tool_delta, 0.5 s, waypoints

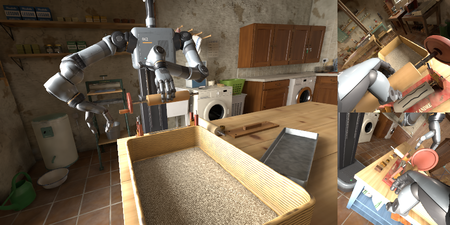R -307 230 614, 1 100 -1, 93 0 37, 34, tips 17 22 124, 26 72 125, 6 72 125, -15 72 121. L -33 128 692, 0 100 1, -34 -1 94, 40, tips 17 -19 124, 26 -75 125, 6 -75 124, -15 -75 120. Base. Camera 1163, -2 28 96, 100 6 0

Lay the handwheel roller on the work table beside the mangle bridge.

R501501500500500500501t500500500i501500500r500500500 L399458481500503500485t506451479i498529491m500517495r501507499 B500500500
